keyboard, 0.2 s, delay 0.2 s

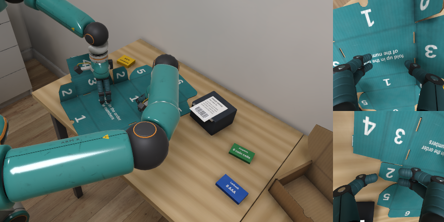R 12 709 658, -10 99 10, -76 -14 63, 40, tips 0 -30 132, 12 27 131, -12 26 130. L -172 706 771, 1 100 0, -32 0 95, 72, tips 0 45 145, 12 -44 146, -12 -44 146. Base. Camera 768, 6 71 70, 100 -8 0

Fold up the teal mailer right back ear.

R> d1 L> f16
